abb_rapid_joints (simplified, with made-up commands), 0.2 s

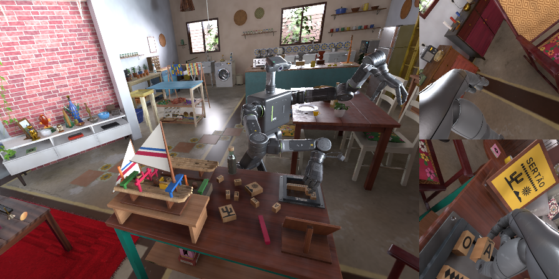R joints 78 39 -84 92 47 -110 95, 506 -294 1005, -21 -15 -96, 60 -80 0, 23, tips 15 21 125, 15 72 125, 6 45 63, -10 43 56, -22 42 51. L joints 97 27 -46 75 55 -108 31, 568 207 1343, 0 0 -100, -100 0 0, 96, tips 15 12 123, 21 -106 124, 4 -106 125, -13 -107 122, -28 -104 102. Torso joints 386. Base. Camera 891 -1081 1710, -76 47 -45, 56 82 -10
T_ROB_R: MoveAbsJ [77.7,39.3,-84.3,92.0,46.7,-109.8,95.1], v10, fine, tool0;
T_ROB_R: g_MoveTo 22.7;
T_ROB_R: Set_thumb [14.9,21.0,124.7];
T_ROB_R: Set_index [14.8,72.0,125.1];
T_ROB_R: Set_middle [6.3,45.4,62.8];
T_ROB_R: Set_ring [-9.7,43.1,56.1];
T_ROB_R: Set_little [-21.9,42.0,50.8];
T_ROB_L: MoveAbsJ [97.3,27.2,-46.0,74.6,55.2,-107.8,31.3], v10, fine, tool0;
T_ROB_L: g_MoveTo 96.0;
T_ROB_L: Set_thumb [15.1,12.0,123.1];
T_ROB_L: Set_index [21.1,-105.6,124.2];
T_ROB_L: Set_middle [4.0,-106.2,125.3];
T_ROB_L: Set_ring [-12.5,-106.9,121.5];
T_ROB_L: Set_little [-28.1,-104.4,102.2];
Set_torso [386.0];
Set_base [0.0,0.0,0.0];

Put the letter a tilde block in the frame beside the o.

T_ROB_R: MoveAbsJ [77.2,39.1,-84.3,91.6,46.6,-109.7,95.6], v30, fine, tool0;
T_ROB_R: g_MoveTo 7.4;
T_ROB_R: Set_thumb [15.1,30.9,122.7];
T_ROB_R: Set_index [15.9,62.5,123.4];
T_ROB_R: Set_middle [6.3,45.5,62.8];
T_ROB_R: Set_ring [-9.9,42.4,56.0];
T_ROB_R: Set_little [-21.2,41.3,51.4];
Set_base [-0.1,-0.1,0.0];
